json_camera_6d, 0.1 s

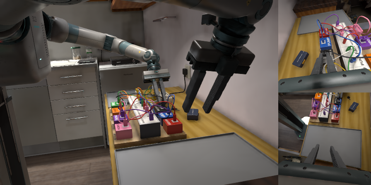R 147 36 550, -19 79 59, 97 6 24, 46. L 108 42 1012, 17 87 -46, -98 11 -15, 14. Base. Camera 400, -6 -96 -26
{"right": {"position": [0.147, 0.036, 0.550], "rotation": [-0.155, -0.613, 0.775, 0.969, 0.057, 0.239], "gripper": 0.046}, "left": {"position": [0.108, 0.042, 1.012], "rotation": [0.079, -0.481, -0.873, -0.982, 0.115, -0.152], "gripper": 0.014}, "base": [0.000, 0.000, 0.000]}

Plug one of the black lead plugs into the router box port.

{"right": {"position": [0.147, 0.036, 0.550], "rotation": [-0.154, -0.612, 0.776, 0.969, 0.059, 0.239], "gripper": 0.046}, "left": {"position": [0.109, 0.048, 1.014], "rotation": [0.083, -0.472, -0.877, -0.982, 0.112, -0.153], "gripper": 0.000}, "base": [0.000, 0.000, 0.000]}
